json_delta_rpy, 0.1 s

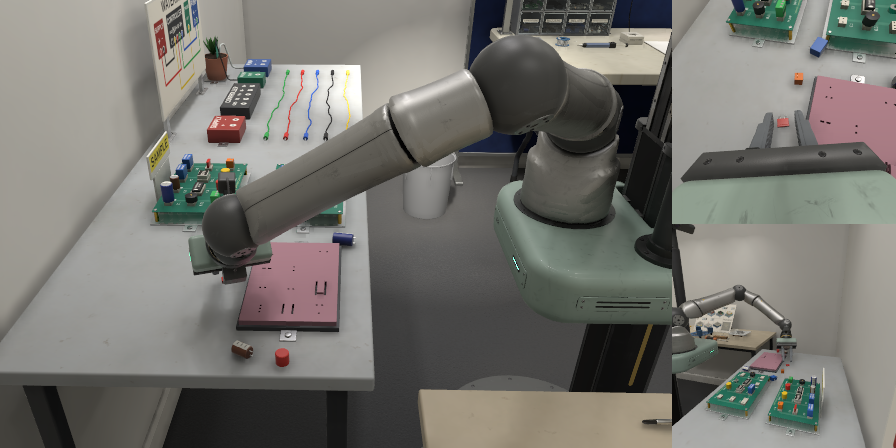R 598 131 34, 22 -67 -71, -95 -31 0, 30. Base. Camera 409 906 559, 2 -87 -50, -100 -2 0

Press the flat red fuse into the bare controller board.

{}
